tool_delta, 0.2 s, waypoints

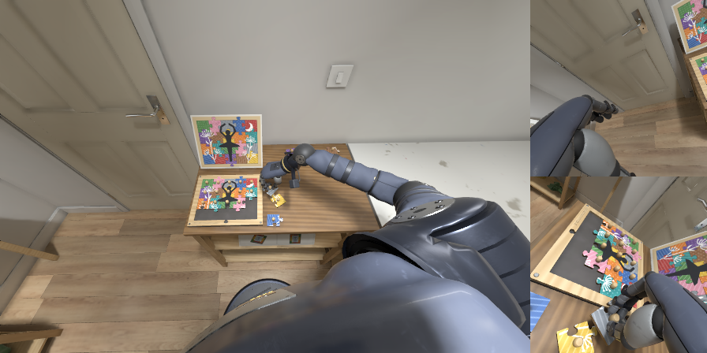R 22 628 405, 1 100 0, -98 1 19, 7, tips 15 35 124, 24 57 125, 6 58 125, -10 41 65, -21 39 58. L -451 313 42, 0 100 0, 44 0 -90, 96, tips 15 12 123, 21 -106 124, 4 -106 125, -13 -107 122, -28 -104 102. Base. Head -26 54. Camera 698, 0 81 59, 100 0 0

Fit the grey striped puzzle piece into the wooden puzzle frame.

R528536502499500459497t499501500i500499499m500499500r500500500l500500500 L500500500 B500500500
